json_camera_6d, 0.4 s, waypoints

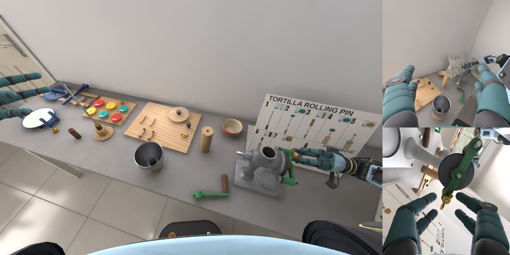R 408 103 540, -96 -22 17, -13 -19 -97, 34, tips 18 -25 131, 19 25 131, -19 25 131, -19 -25 131. L -370 -80 326, 91 -27 30, 40 54 -74, 112, tips 19 66 131, 19 -66 131, -19 -66 131, -19 66 131. Base. Camera 1441, 0 -61 -79
{"right": {"position": [0.408, 0.103, 0.540], "rotation": [-0.249, 0.956, -0.157, -0.129, -0.193, -0.973], "gripper": 0.034, "thumb": [0.018, -0.025, 0.131], "index": [0.019, 0.025, 0.131], "middle": [-0.019, 0.025, 0.131], "ring": [-0.019, -0.025, 0.131]}, "left": {"position": [-0.370, -0.080, 0.326], "rotation": [-0.041, -0.795, -0.605, 0.403, 0.541, -0.739], "gripper": 0.112, "thumb": [0.019, 0.066, 0.131], "index": [0.019, -0.066, 0.131], "middle": [-0.019, -0.066, 0.131], "ring": [-0.019, 0.066, 0.131]}, "base": [0.000, 0.000, 0.000]}

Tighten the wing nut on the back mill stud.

{"right": {"position": [0.407, 0.103, 0.539], "rotation": [-0.093, 0.829, 0.551, -0.265, 0.513, -0.817], "gripper": 0.034, "thumb": [0.018, -0.025, 0.131], "index": [0.019, 0.025, 0.131], "middle": [-0.019, 0.025, 0.131], "ring": [-0.019, -0.026, 0.131]}, "left": {"position": [-0.369, -0.081, 0.326], "rotation": [-0.041, -0.795, -0.606, 0.402, 0.542, -0.738], "gripper": 0.112, "thumb": [0.019, 0.066, 0.131], "index": [0.019, -0.066, 0.131], "middle": [-0.019, -0.066, 0.131], "ring": [-0.019, 0.066, 0.131]}, "base": [0.000, 0.000, 0.000]}
